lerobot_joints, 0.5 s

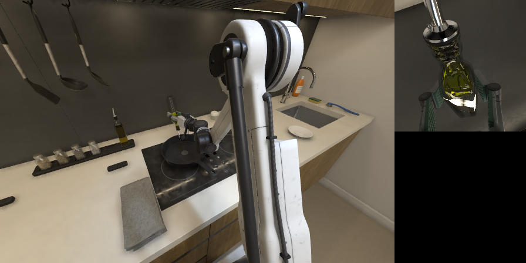R joints 13 31 148 86 27 -76, 808 -63 1097, 97 25 -4, -24 95 18, 43. Torso joints 297. Base. Head -27 34. Camera 59 159 1491, 73 -38 -56, -46 -89 0
{"j1.pos": 13.0, "j2.pos": 31.1, "j3.pos": 147.7, "j4.pos": 85.6, "j5.pos": 27.3, "j6.pos": -75.5, "grip.pos": 34, "t1.pos": 297.0, "forward.pos": 0.0, "left.pos": 0.0, "turn_left.pos": 0.0, "pan.pos": -27.4, "tilt.pos": 34.3}

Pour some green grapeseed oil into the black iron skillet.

{"j1.pos": 12.9, "j2.pos": 30.9, "j3.pos": 147.7, "j4.pos": 85.6, "j5.pos": 27.2, "j6.pos": -76.1, "grip.pos": 27, "t1.pos": 297.0, "forward.pos": 0.0, "left.pos": 0.0, "turn_left.pos": 0.0, "pan.pos": -27.3, "tilt.pos": 34.3}
